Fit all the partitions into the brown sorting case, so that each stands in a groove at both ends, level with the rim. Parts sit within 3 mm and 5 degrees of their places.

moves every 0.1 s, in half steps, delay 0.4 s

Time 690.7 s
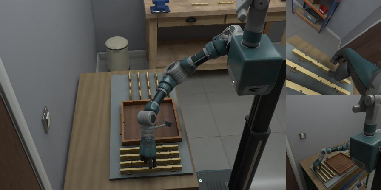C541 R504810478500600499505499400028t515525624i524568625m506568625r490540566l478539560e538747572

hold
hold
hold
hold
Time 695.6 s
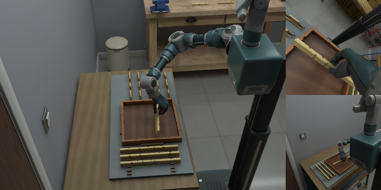C541 R514808563476597494597525503007t516535624i523557625m506556625r490542556l478542551e546731623

R501498498
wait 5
R502502500501492498500
R502508500501486496500
R503516497
R504520499
R509514502502502500500t500519493i499492497m500488494
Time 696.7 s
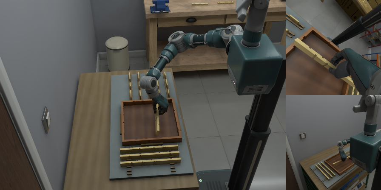C541 R514807563476597494597524504007t515535624i523557625m506556625r490543556l478542551e546731623

R514508505502506500500
R511508503506504500500
R504510501508498500500
R504508501507494494500
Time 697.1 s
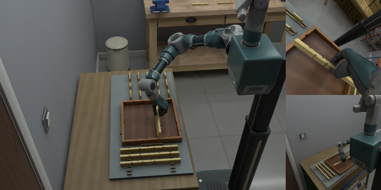C541 R515811563478597493597523509007t515535624i523557625m506556625r490543556l478542551e546733621

R509504502505490488500
R504504501503492481500
R496504499503496472500
R491508498503500472500
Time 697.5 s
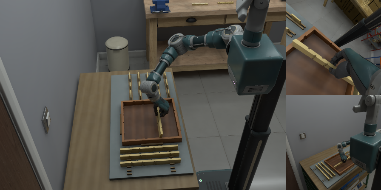C541 R516813563479598497597521510007t515535624i524557625m508556625r490543556l478542551e545734621

R491510496503504479500
R495506497501504487500
hold
hold
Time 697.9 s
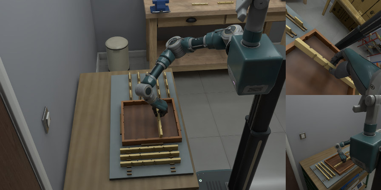C541 R516814563494600498599506514007t515534624i524557625m508555625r490543556l478542551e542735615

R502508500
R501518498
R502524500
R502522500t502520493i499494498
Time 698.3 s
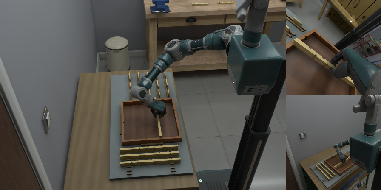C541 R515815563502600498599498512007t515534624i524557625m508556625r490543556l478542551e540737610

R502516500
hold
hold
R502500500t501515495i499495498m498491495
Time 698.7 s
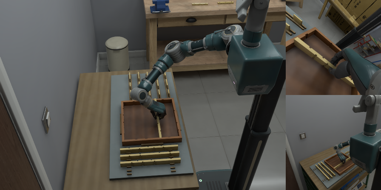C541 R515819563502600498599498512007t515534624i524557625m508555625r490543556l478542551e541738609

Rt500505499i500498500m499497499
Rt500499500i500501500m500501500
R501498498t500499500i500501500m501501500
Rt500498500i500502500m501502500
Rt500498500i500503500m500502500
Rt500495500i500506500m500507500r500499501l500499501
Rt500493500i500508500m499510500r500500503
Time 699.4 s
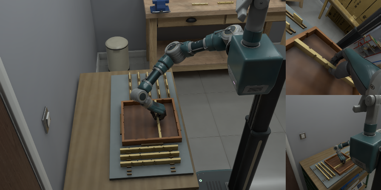C541 R515820563502600498599498512010t515533625i524558625m507557625r490543556l478542551e541739608

R501482496r500498506l501498505e495486503
R500458494500504500500i500504500m499505500r500499503l501499503
R496454468500520500500t500500499r500497504l501498504
R493470434500540500500r500499505l501499504
R487484410500554500500
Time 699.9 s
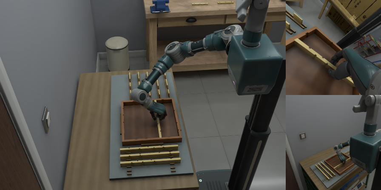C541 R515820563502600498599498512021t515528625i524564625m508564625r490542557l478541552e541739608

R486494405500558500500r500500502l500501503
R486498405500558500500r500500501l500500501e494514467
R488498406500560500500l500500501e494512468
R486496406500560500500
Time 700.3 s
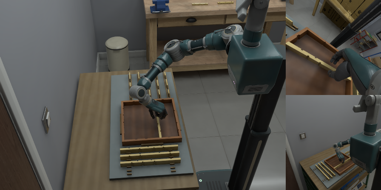C541 R514812556501600498600498497028t515526624i524568625m507568625r490540563l479539557e539737608

R486498405500560502500
R486500405500558502500
R486500405498558500500
R484498405499560502500e498510469
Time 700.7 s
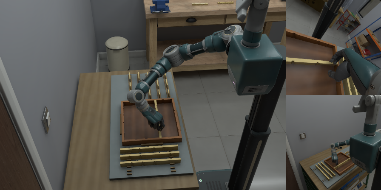C541 R510811536501600499589498454027t515526624i524568625m507569625r490540566l479539559e538740600

R486498405500560502500e495506466
R488498404500558500500e496508462
R486502406498556500500e497508457
R489512426499546502500e502510460
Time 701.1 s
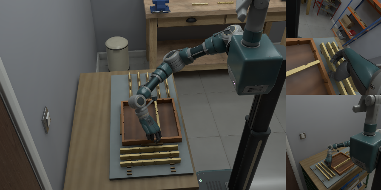C541 R506811516501600499561499421027t515526624i524568625m507569625r490540566l479539560e538744593

R493524450500532502500e506512466
R499524473500516502500
hold
R502502500
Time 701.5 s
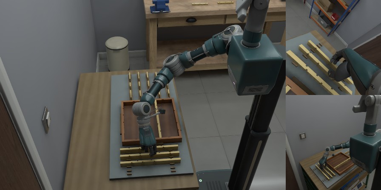C541 R503812495501600500522499402027t515526624i524568625m507569625r490540566l479539560e537745584

hold
R502500500
hold
hold
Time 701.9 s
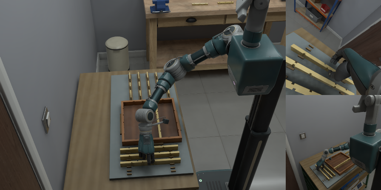C541 R502816488500600500507500400027t515526624i524568625m507569625r490540566l479539560e538747579

R502500500
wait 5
R501518498500502500500t500503500i500496500m499495500
R501536498
R503534497i500496500
R501518498t500503500i500496500m500495500
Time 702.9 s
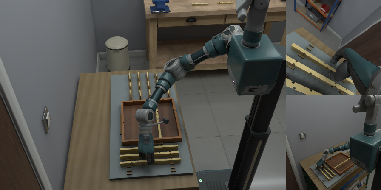C541 R501816489500600500507500400027t515526624i524568625m507569625r490540566l479539560e538747580

Ri500496500
R502500500t500503500i500496500m500496500
Ri500496500m500495500
Rt500503500i500496500
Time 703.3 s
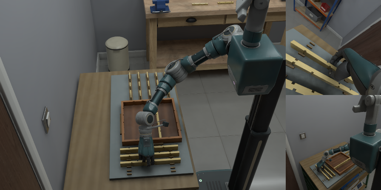C541 R501821489500600500506500400021t515528624i524564625m506564625r490540566l479539560e540749578

Ri500496500m500495500
Rt500503501i500495500m501500500
Rt500502500i499499500m500498499
Rt501510497i498496498m500495497r500500498l500501498
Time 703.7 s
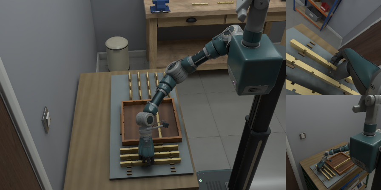C541 R501822489500600500506500400013t515531624i524559625m506559625r490540566l479539560e540750577

Rt501517493i498493496m499491495r500500497l501500497
Rt502518493i498491496m499490495l501500497
R502496500t502518494i499490497m499489496r500500497l501501497
R502472500m499490496r500500497l501501497
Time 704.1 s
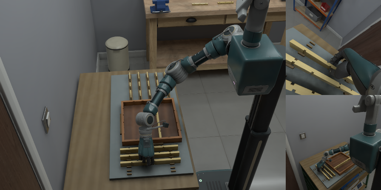C541 R501822488500600500506500400010t515532625i524557626m507557626r490540566l479539560e540749577

R501444504500502500500
R497424519498512500500r500500497l500500498
R492422541496524501500e490470573
R485448570492540502500t502519493r500501497l500500498e508480595
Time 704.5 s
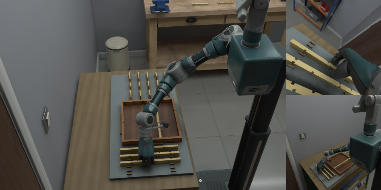C541 R501822489500600500506500400007t515534624i523556625m506556625r490540563l479539556e540749577

R480480590490554502500
R477498597490560502500
R477500597490560502500r500501498l500501499
R477500595491558504500
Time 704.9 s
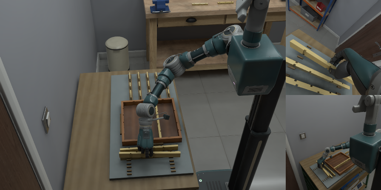C541 R500808493499600498497498400007t515534624i524556625m506556625r490540559l479540553e537744588

R477500595493560506500
R477500595494560508500r499502499l500501499
R477500595494560510500
R477502595496560509500
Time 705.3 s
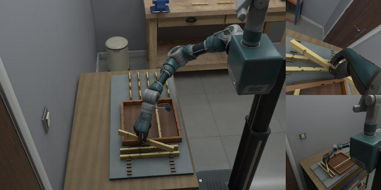C541 R495805514495600493456491411007t515534624i524556625m506556625r490541557l479540552e546746609

R476502593498560509500
R476502593498560509500e551526512
R477502588499558511500e541522506
R481506571500546508500e530520496
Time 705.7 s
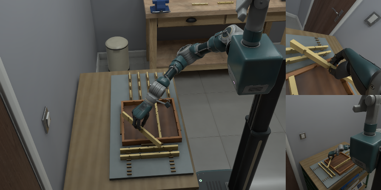C541 R489805535485599492423483439007t515534624i524556625m506556625r490543556l478542551e562752621

R488512549501532504500
R496510524502518501500
hold
hold
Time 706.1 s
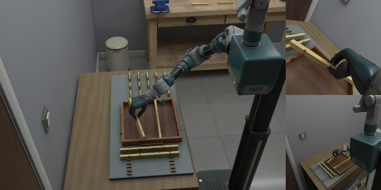C541 R483806556476597498406476477007t515534624i524556625m506556625r490543556l478542551e573757624

hold
hold
hold
hold
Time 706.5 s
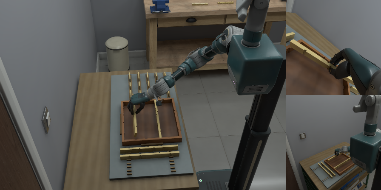C541 R481807563474597503404474492007t515534624i524556625m506556625r490543556l478542551e576760622

hold
R501516496500498502500
R501530496
R507526494500496500500
R513512493498494500500
R511508495496496499500
R505510497493500498500
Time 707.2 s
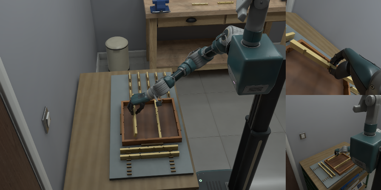C541 R481809563473596503404474491007t515534624i524556625m506556625r490543556l478542551e576760622

R505508497494506493500
R510504498497510488500
R503502497501508479500i497490496
R498504499503504472500
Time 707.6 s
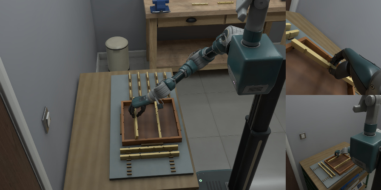C541 R483813562474596501404474489007t516534624i524556626m506555625r490543556l478542551e578761622

R493508498503500472500
R491510498503496479500
R496506499501496487500
hold
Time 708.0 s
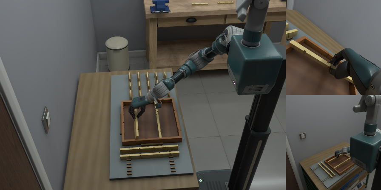C541 R483814562482598500402482495007t515534624i524556625m506556625r490543556l478542551e576761621

R502498500
hold
hold
R501508498
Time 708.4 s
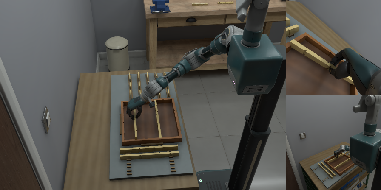C541 R481816562497600501400497493007t515534624i523556625m506556625r490543556l478542551e569759619

R502516500
R502522500
R502522500
R502516500
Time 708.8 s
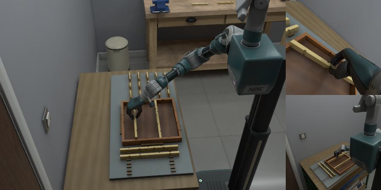C541 R481816562497600501400497493007t515534624i523556625m506556625r490543556l478542551e569759619

hold
hold
R504500499t501514495i499493497m500494497
Rt500505499i500497499m500498499
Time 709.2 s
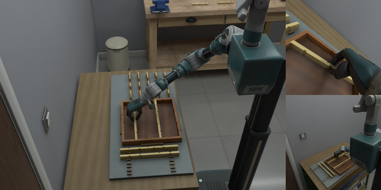C541 R481820562497600501400497493007t515534624i523556625m506556625r490543556l478542551e569760617

Rt500499500i500501500m500501500
R501498498m500501500
Rt500498500i499502500m500502500
Rt500498500i500502500m500502500
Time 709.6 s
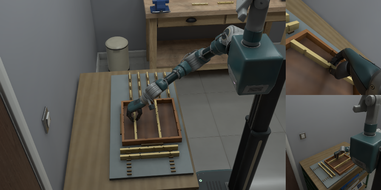C541 R481821562497600501400497493007t515534624i523556625m506556625r490543556l478542551e569760617

Rt500494500i500507500m500507500r500499501l500499501
Rt500492500i500510500m500510500r500499502
Rt500495500i500508500r500498506l501498505
Rr500499504l501499504
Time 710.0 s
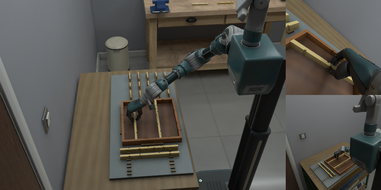C541 R481821562497600501400497493011t515532624i523558626m506558625r490543556l478542551e569760617

Rr500499507l501499506
hold
Rr500499504l500499504
Rr500500502l500500502
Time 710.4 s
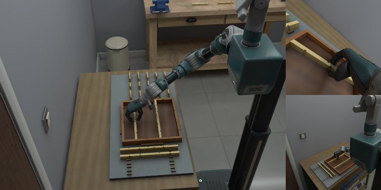C541 R481821562497600501400497493027t515525624i523567626m506567625r490542558l478540552e569760617

R503484497
R505462495500498500500e491484515
R509452479500486500500
R517462454500466500500
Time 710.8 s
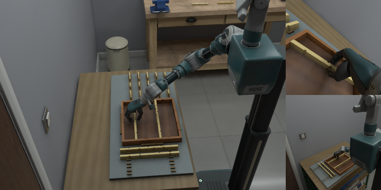C541 R481821562497600501400497493028t515525624i523568626m506568625r490540565l478539559e569760617

R523478430502452500500
R527490421502446500500
R529496418500442498500
R529500420500442498500
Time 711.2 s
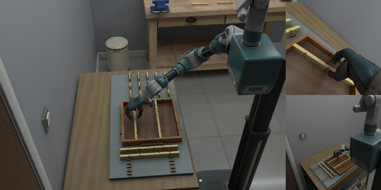C541 R482814560497600501401497489028t515525624i523568626m506569625r490540566l478539560e568758619

R527500419500442500500
R529500418500442500500
R529498418500444500500
R529498418500444500500
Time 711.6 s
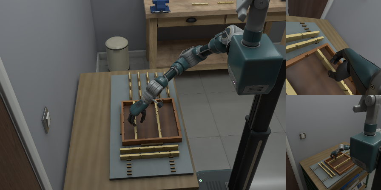C541 R487811544498600500412498452028t515525624i523568626m506569625r490540566l478539560e563755619

R527498419500442500500
R527500421502442500500
R527500421502444500500
R529500420502444500500
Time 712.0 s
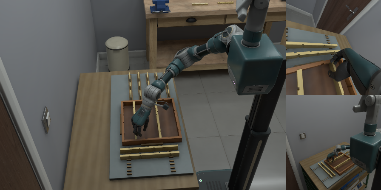C541 R493812527499600500441499420028t515525624i523568626m506569625r490540566l478539560e554752613

R524508434500452500500
R517522454500468500500
R511526477500482500500
hold
